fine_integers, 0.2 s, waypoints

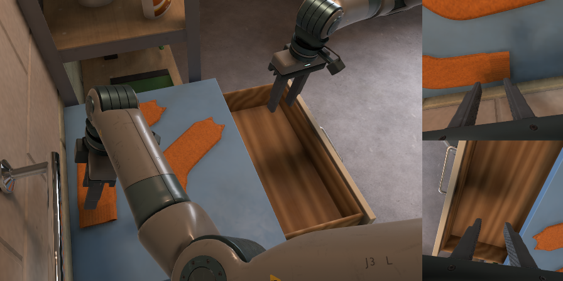R 453 -214 930, 14 1 -99, 67 74 11, 45. L 776 173 924, 31 21 -93, -55 83 0, 45. Base. Camera 405 458 1604, 20 -58 -79, -94 -33 0
45288,-21384,93039,10944,28063,954,4524,77640,17254,92374,-8010,26491,1571,4498,0,0,0

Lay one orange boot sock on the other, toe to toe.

54582,-18441,94314,9266,28208,459,4524,77598,17231,92367,-8001,26487,1573,4498,2,0,3
